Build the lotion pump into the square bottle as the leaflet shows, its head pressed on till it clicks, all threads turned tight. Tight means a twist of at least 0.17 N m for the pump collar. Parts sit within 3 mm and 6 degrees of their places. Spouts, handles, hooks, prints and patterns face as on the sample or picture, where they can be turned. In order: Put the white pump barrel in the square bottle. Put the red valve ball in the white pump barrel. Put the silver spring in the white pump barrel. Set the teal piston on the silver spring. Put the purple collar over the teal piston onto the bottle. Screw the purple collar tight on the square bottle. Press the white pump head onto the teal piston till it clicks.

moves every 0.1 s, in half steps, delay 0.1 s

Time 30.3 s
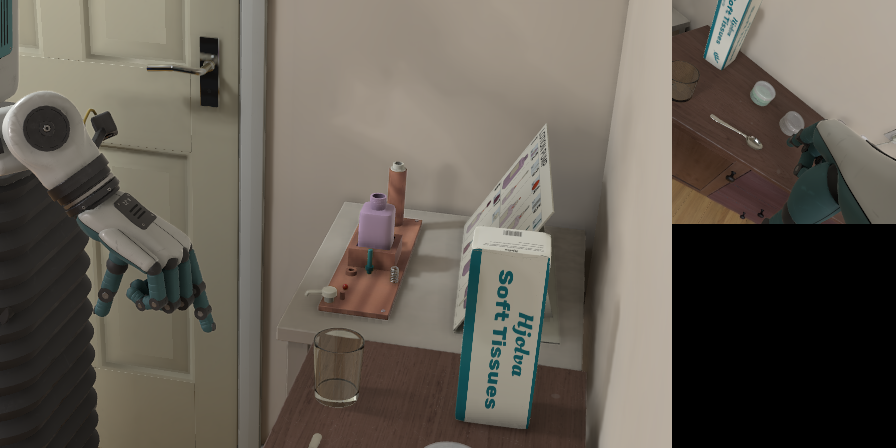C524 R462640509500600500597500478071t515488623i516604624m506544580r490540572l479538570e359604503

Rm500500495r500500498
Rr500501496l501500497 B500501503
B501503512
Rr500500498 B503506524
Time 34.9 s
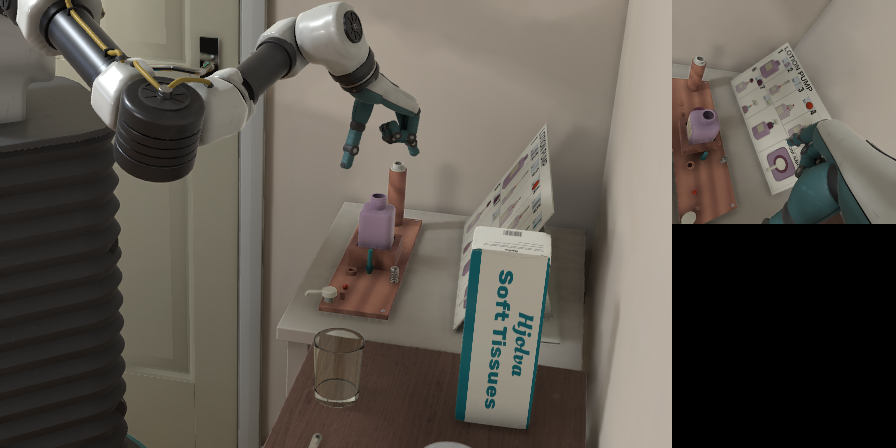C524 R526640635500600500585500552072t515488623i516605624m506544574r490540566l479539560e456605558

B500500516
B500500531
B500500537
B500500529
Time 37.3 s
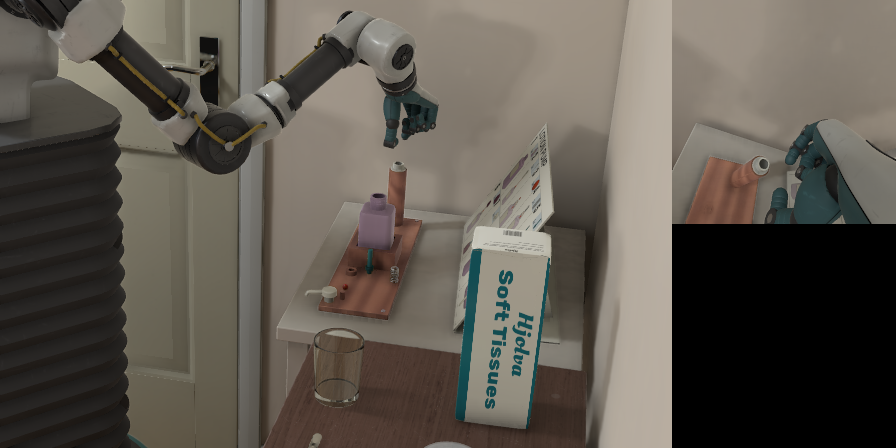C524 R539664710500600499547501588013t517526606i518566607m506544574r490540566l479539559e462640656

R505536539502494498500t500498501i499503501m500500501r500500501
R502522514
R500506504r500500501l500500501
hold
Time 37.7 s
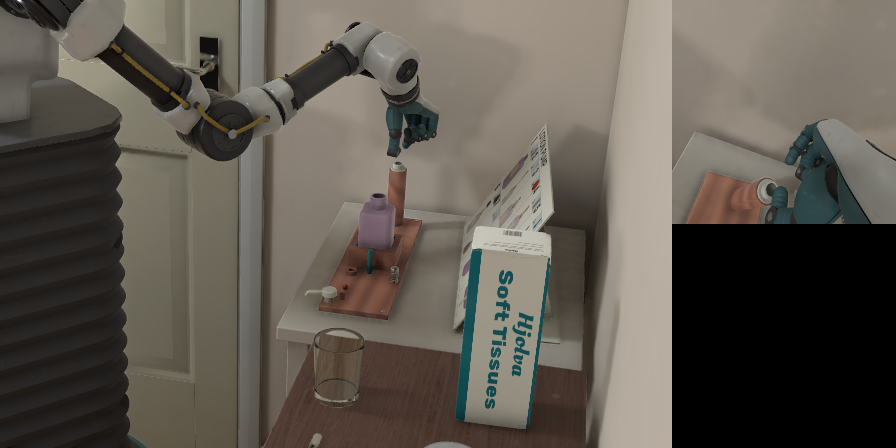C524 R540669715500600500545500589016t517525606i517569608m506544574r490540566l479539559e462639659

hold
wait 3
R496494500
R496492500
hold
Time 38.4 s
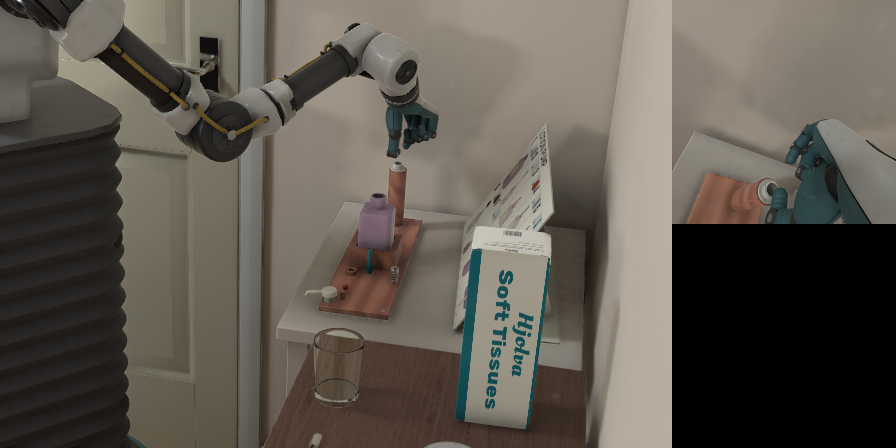C524 R540669715500600500545500589017t517525607i517569608m506544575r490540567l479539560e462639658

hold
hold
R495506491
R494516485
R494524485
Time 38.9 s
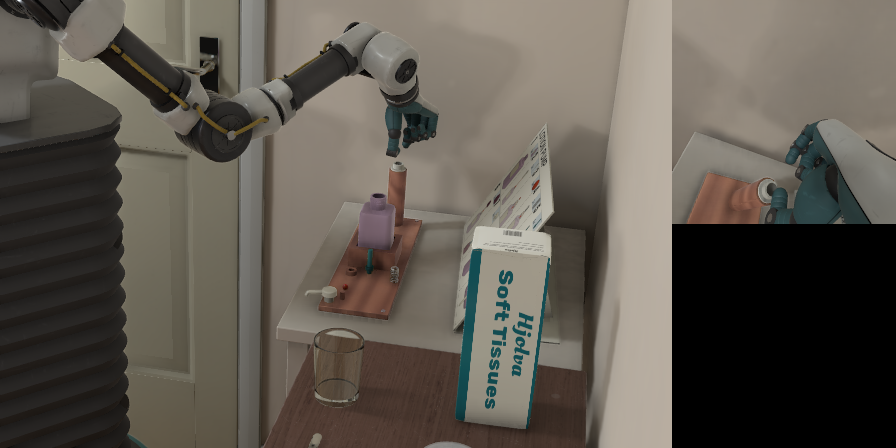C524 R540669715500600500545500589017t517525607i517569608m506544575r490540567l479539560e462639658

R497522494
R496518498
R498510500
R498504502
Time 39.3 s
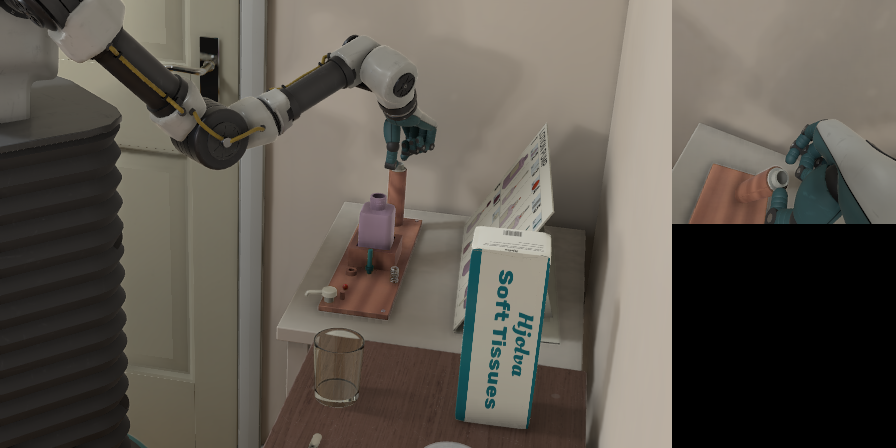C524 R539674713500600500545500589017t517525607i517569608m506544575r490540567l479539560e461641656

hold
hold
hold
Rt501505500i501495500
hold
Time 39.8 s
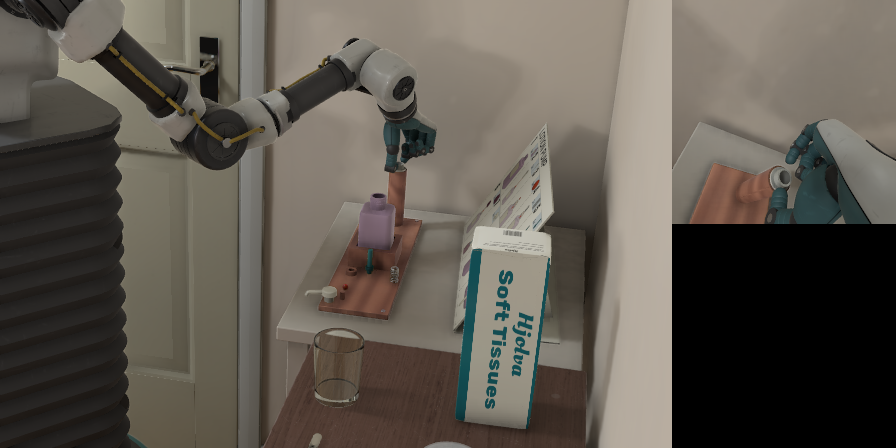C524 R539675713500600500545500589016t517525607i517569608m506544575r490540567l479539560e460641656

Ri501495500
Ri500495500
Rt500501500i500495500
Rt499497500i500495500
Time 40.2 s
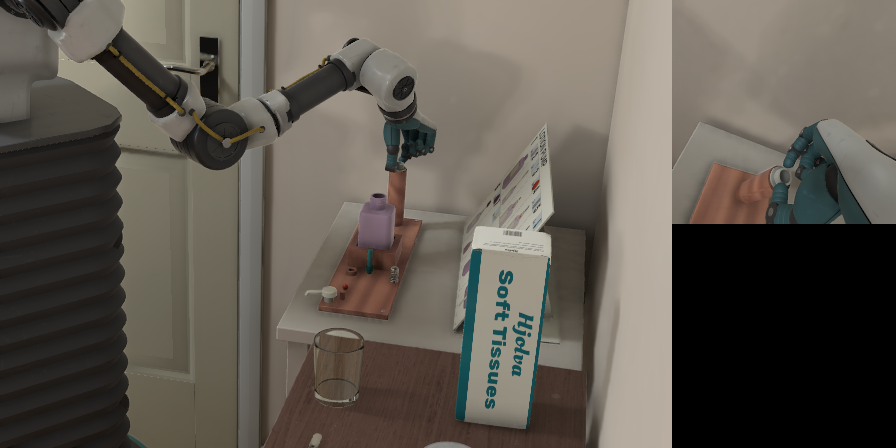C524 R539675713500600500545500589008t518530607i518562608m506544574r490540567l479539560e460641656

Ri501495500
Rt500501499i500499499r500500499
Rt501505498i501498498m500500498r500501498l500500498
Rt501508498i501496497m500500497r500500497l501500497
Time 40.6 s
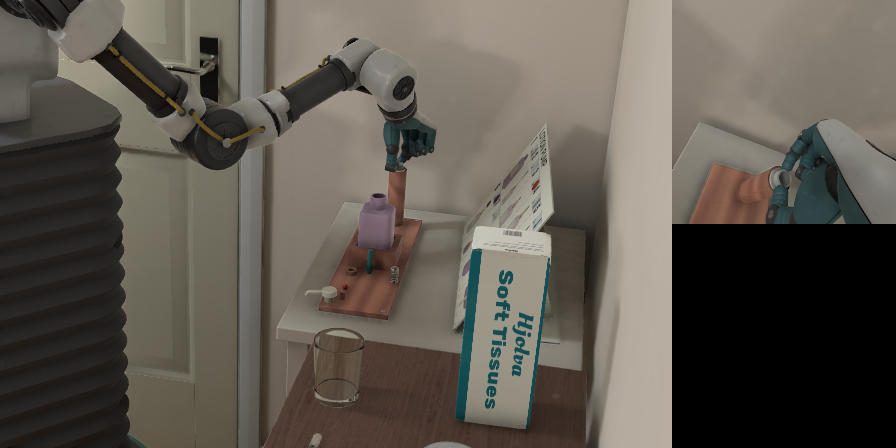C524 R539675713500600500545500589007t517529606i518560607m506544574r490540566l479539560e460641656

R496494500i501495497m500500497r500500497
R496488500i501493497m500500497r500500497l501501497
R498478500t500505498m500500497r500500497
R498464500m500500497r500500497l500500498
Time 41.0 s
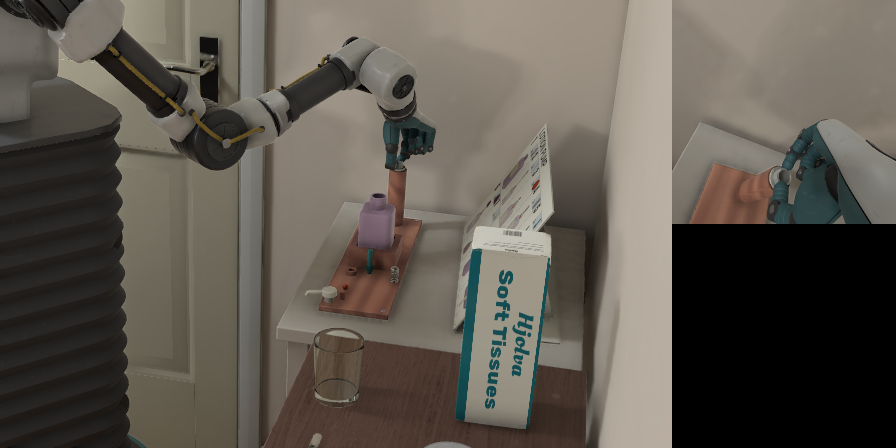C524 R539674713500600500545500589006t518531607i519560608m506544570r490540562l479540556e460641656

R498440500m500500497r500500497l500500498
R498410500
R498388500m500500497r500501497l500501498
R498380500
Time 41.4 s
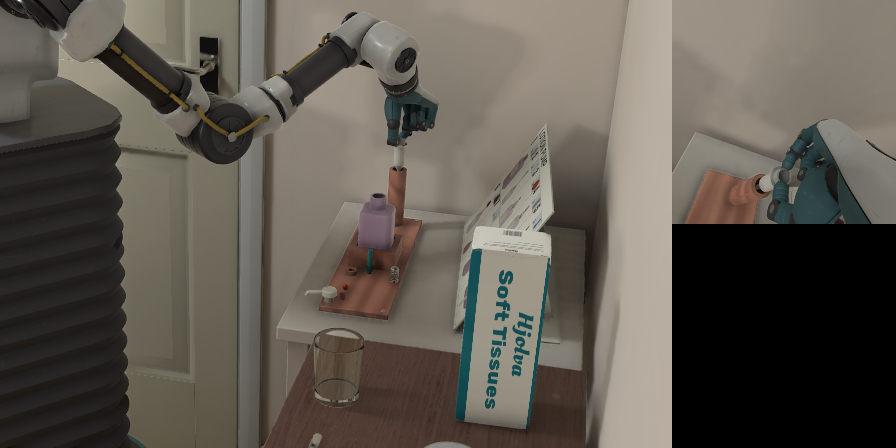C524 R539661713501600500545499589005t518531607i518560608m506544567r490540559l479540554e462639657

R491398479m500500497l500501498
R481430441r499501498l500501498
R471464406
R467482389m500501498r500501499
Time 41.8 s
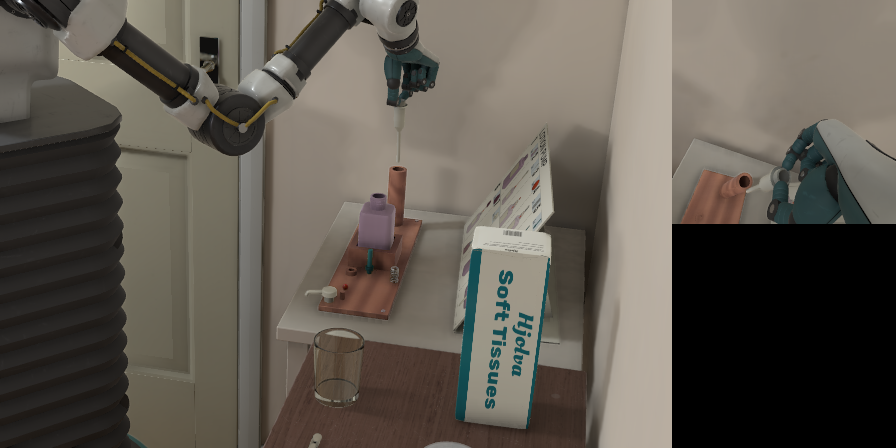C524 R537644705501600500545499589005t518531607i518560608m506544564r490541557l478541551e467636656

R468492387
R467496389r500502499
R471502408
R478512435
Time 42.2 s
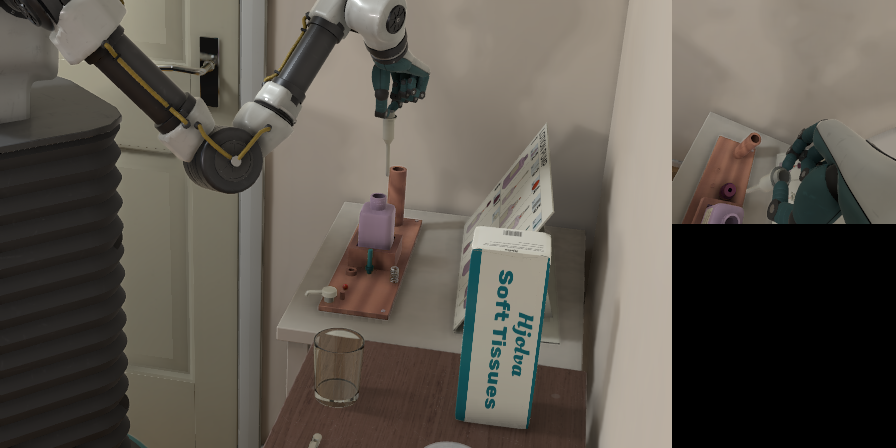C524 R531642681501600500545499589006t518531607i518560608m506545562r490543556l478542551e468643626

R486516464
R494508487
hold
hold
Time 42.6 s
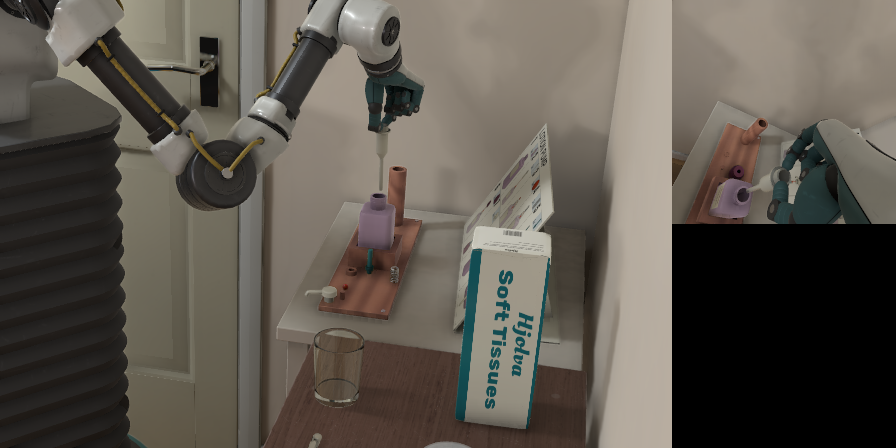C524 R529645676500600500545500589006t518531607i518560608m506545562r490543555l478542551e467643617

hold
R498514498500500502500
R498534498
R500556498498500504500
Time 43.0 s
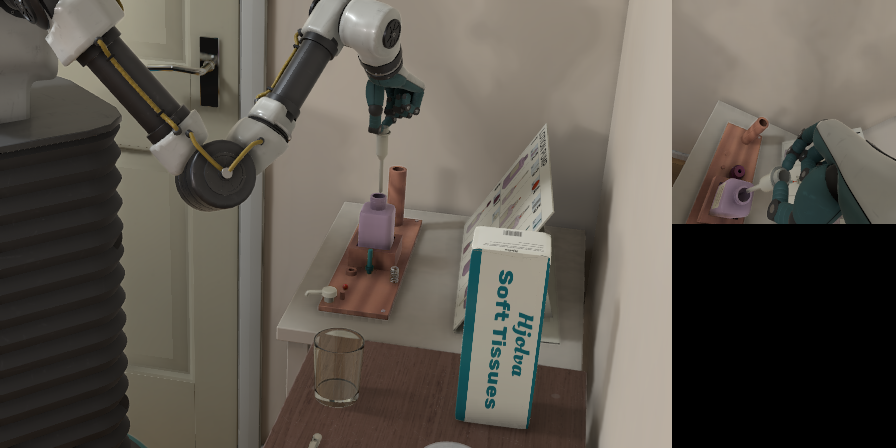C524 R529647676499600500545500589006t518531607i518560608m506545562r490543555l478542551e467643617

R500564498498500504500
R500560498498500504500
R498552498
R498536500
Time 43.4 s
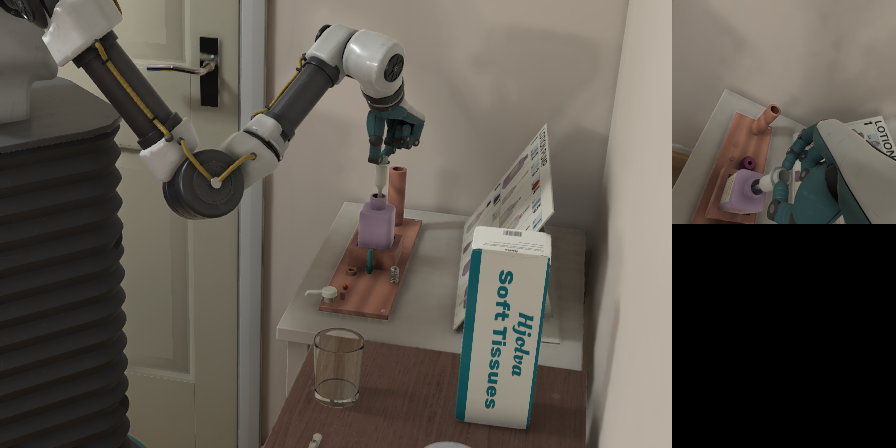C524 R530660675497600499545503589006t518531607i518560608m506545562r490543555l478542551e462646616

R496524500
R498520500500500500500
R498526500
R498538500
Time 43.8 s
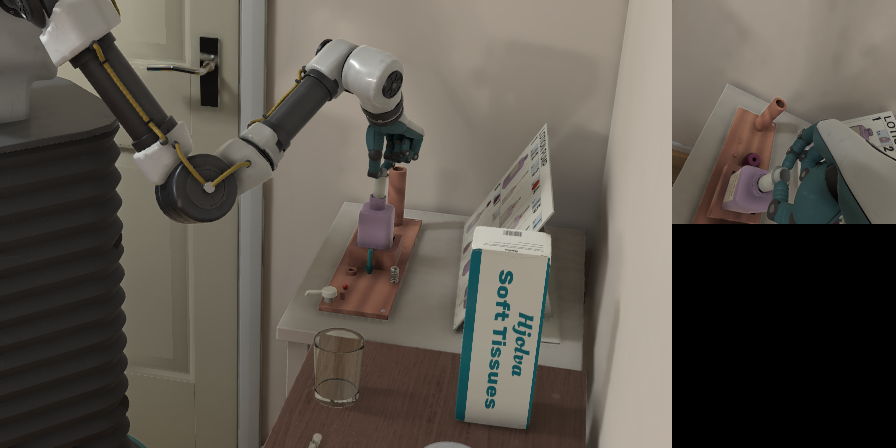C524 R530665675497600499545502589006t518531606i519560607m506545562r490543555l478542551e460648616

R498548500
R498554500
R500556500
R500556500
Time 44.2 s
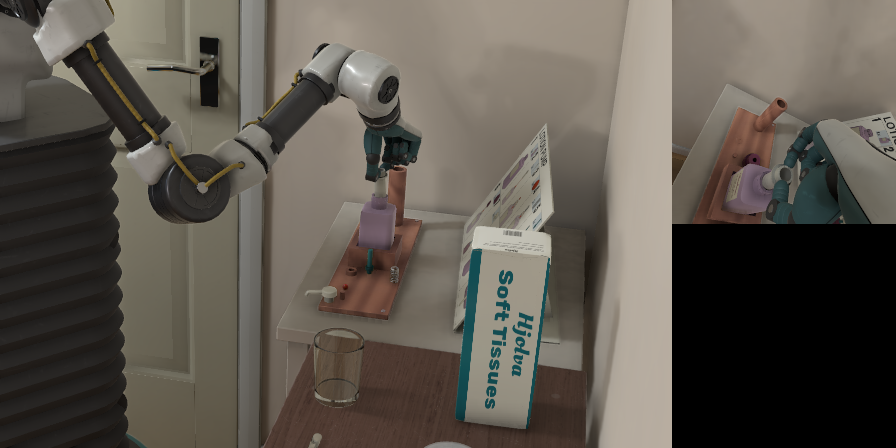C524 R529666675499600501545500589007t519531604i519561604m506545562r490543555l478542551e459648616

R505504505500500502500
Rt499505500i500493502
hold
R496512501
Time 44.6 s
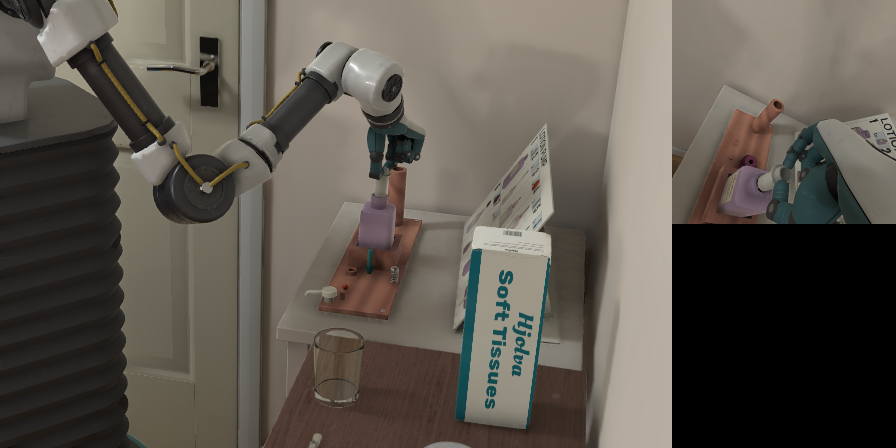C524 R531665676499600501545500589006t519532605i518561607m506545562r490543555l478542551e460648616

R494512501498500500500
hold
R498510502
R498508500
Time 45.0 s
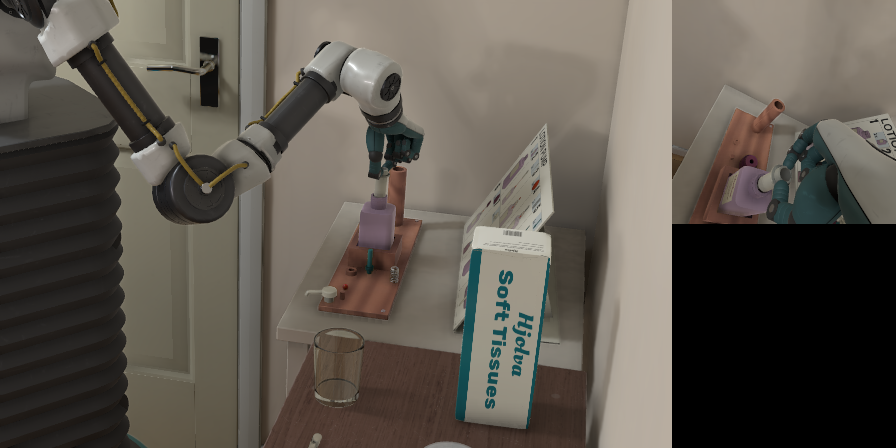C524 R530665676500600501545500589006t518532606i518561607m506545562r490543555l478542551e460648616

R498506500
R498504500
R498502500
R498500500
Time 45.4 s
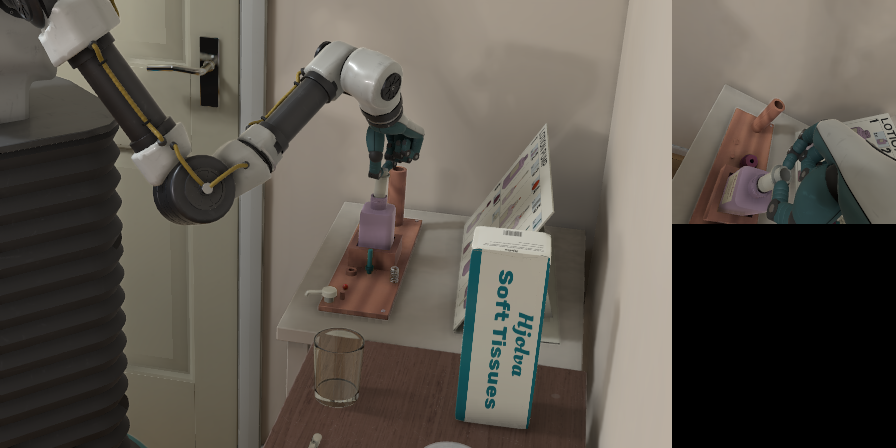C524 R530665676499600500545500589006t518532606i518560608m506545562r490543555l478542551e460648616

hold
R496498500
hold
R496496500t500505498i501493497
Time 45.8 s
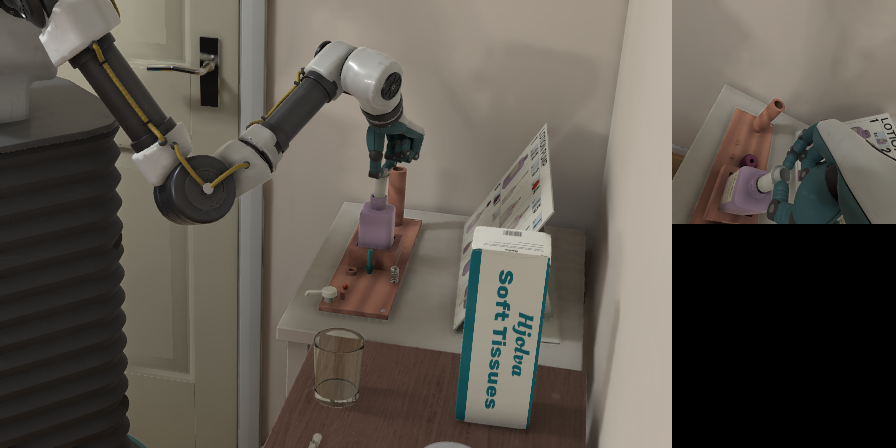C524 R530664676499600500545500589006t518532606i518560608m506545562r490543555l478542551e460648616

R494496499504500497500
R492496497507500495500
R494496497505500495500
hold
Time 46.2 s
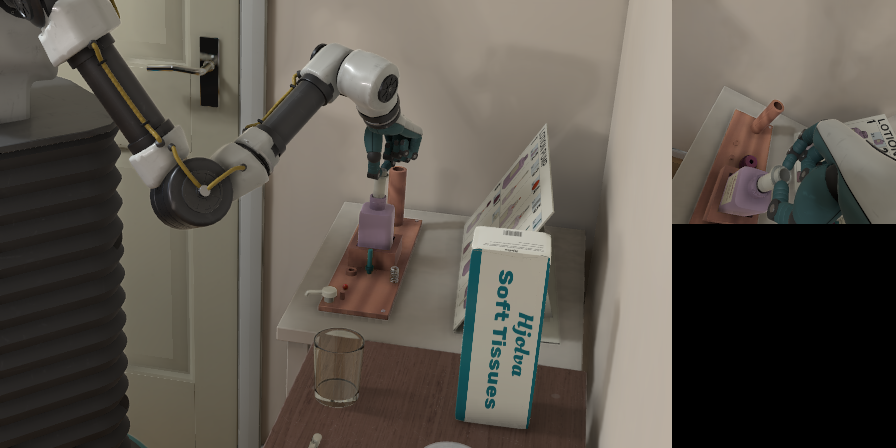C524 R530664675501600503545497589006t518532606i518560608m506545562r490543555l478542551e459648613

hold
hold
hold
hold
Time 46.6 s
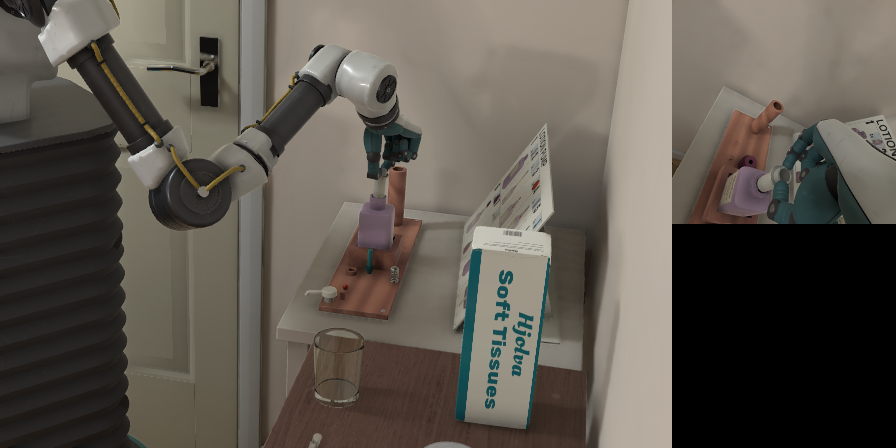C524 R530664675502600503545496589006t518532606i518560608m506545562r490543555l478542551e458648612

R496502500
R496506500
R498506500
R498506500
hold
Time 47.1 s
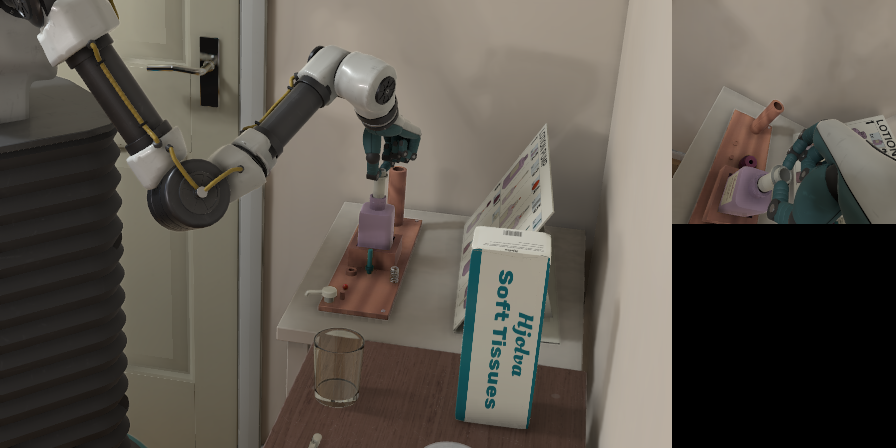C524 R529665675502600503545496589006t518532606i518560608m506545562r490543555l478542551e458649612

hold
R498498500
R498492500
R498490500
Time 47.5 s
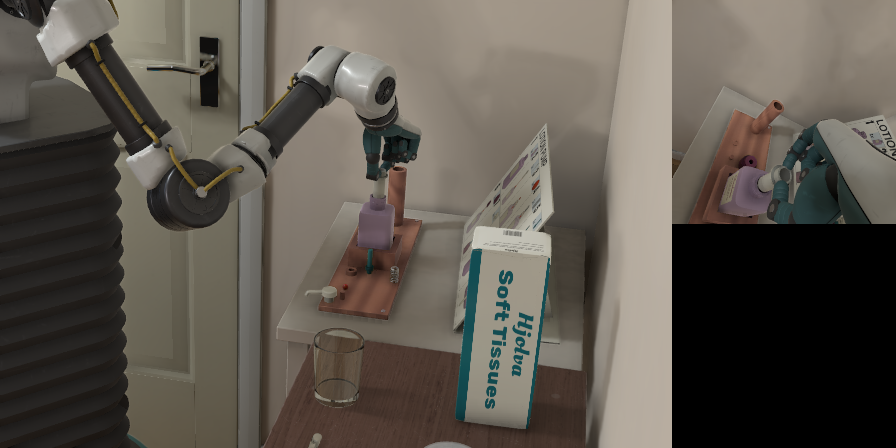C524 R529664675502600503545496589006t518532606i518560608m506545562r490543555l478542551e458648612

R496490500
hold
hold
hold
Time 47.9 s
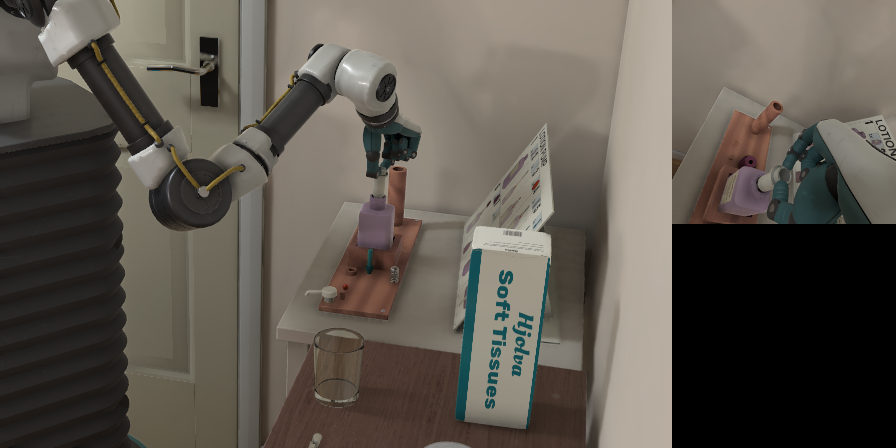C524 R529664675502600503545496589006t518532606i518560608m506545562r490543555l478542551e458648611

R492498499506500485500
R488500497509500473500
R487502494509500477500
R492502499
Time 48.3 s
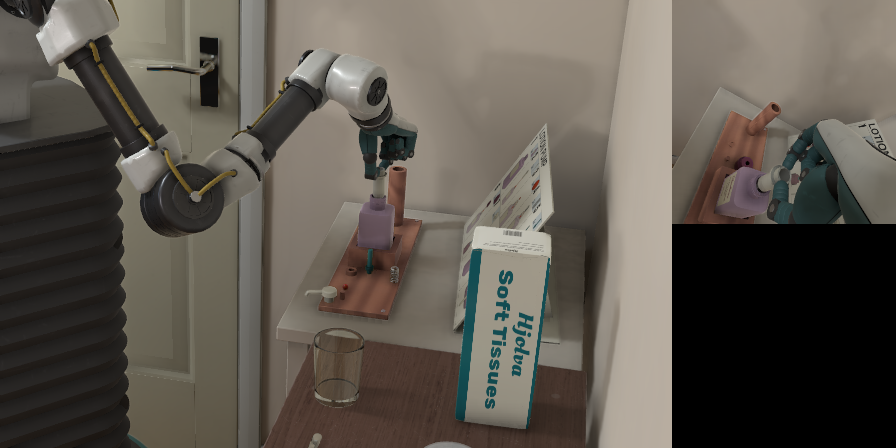C524 R529664674513599507544488589006t518532606i518560608m506545562r490543555l478542551e453650606

R494502501
R494502501
R498500500497500508500
R504502502494500513500
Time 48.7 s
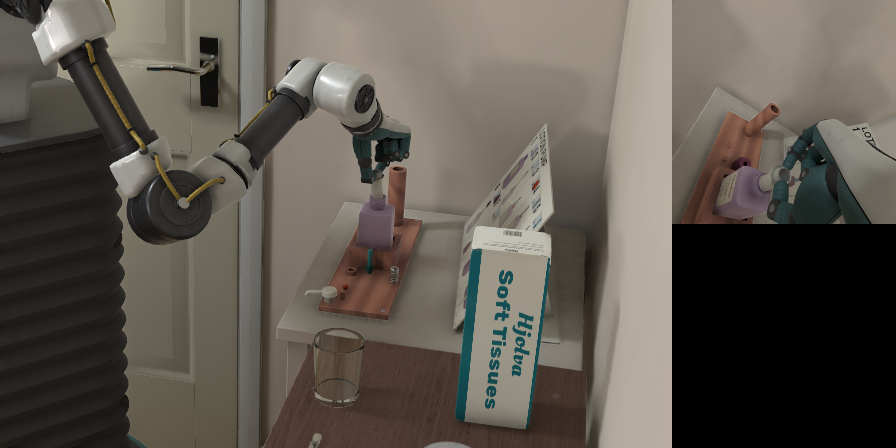C524 R528665674515598508543486589006t518532606i518560608m506545562r490543555l478542551e452650605

R507502505494500517500
R505504505494500517500
R504500502
R500498502498500504500
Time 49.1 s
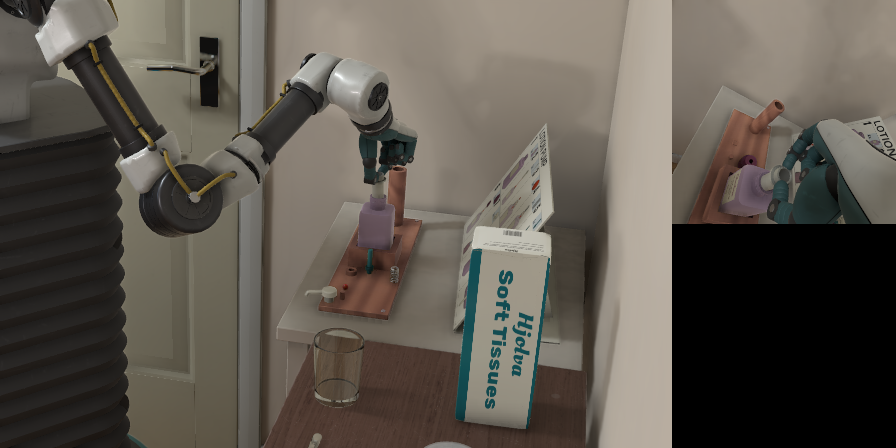C524 R529666675504600504545495589006t518532606i518560608m506545562r490543555l478542551e457649611

hold
hold
hold
R498508500
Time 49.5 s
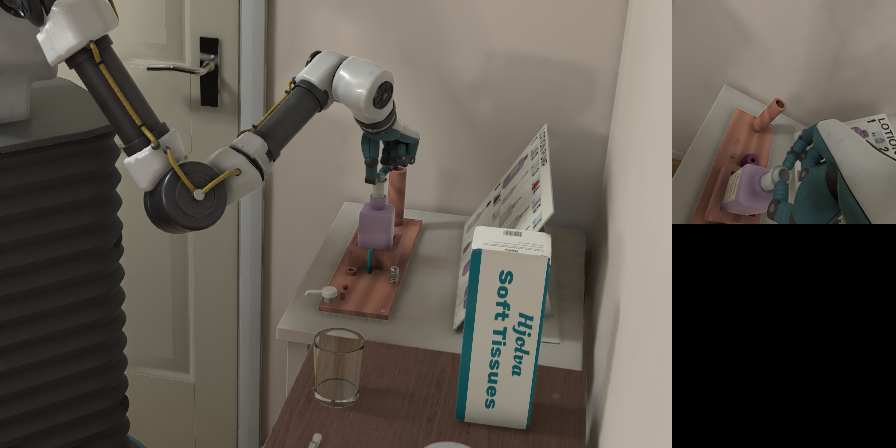C524 R529666675503600503545496589006t518532606i518560608m506545562r490543555l478542551e457649611

R498520500
R498528500500500502500
R498526502
R498518502
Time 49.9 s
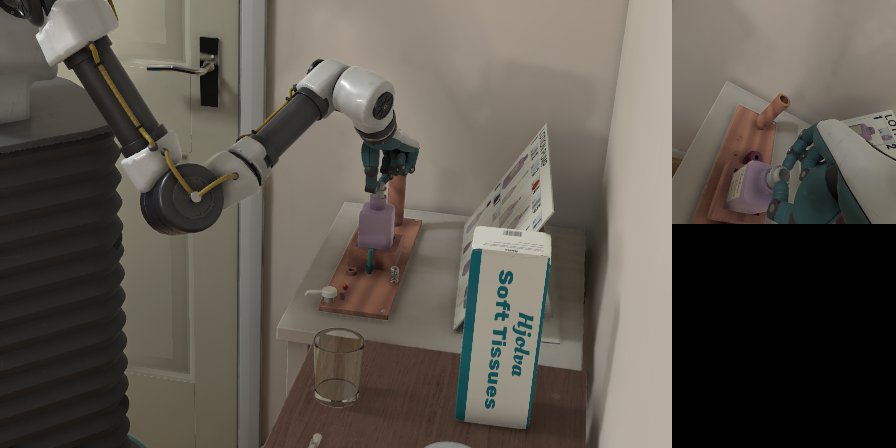C524 R529671675502600504545496589006t518532606i518560608m506545562r490543555l478542551e455650612

R498512500
hold
hold
hold
